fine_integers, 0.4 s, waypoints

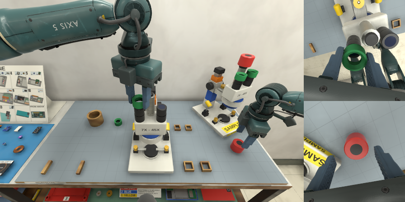R 441 -376 893, 1 0 -100, -96 27 -1, 67. L 413 23 1108, 3 0 -100, -52 -85 -2, 37. Base. Head -2 38. Camera 116 -3 1335, 79 -3 -61, -3 -100 0
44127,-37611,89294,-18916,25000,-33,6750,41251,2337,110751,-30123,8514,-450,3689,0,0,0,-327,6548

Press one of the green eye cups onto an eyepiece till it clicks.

44106,-37622,89281,-18918,25000,-35,6750,41312,2543,108974,-30158,8518,-463,2348,1,3,4,-333,6548
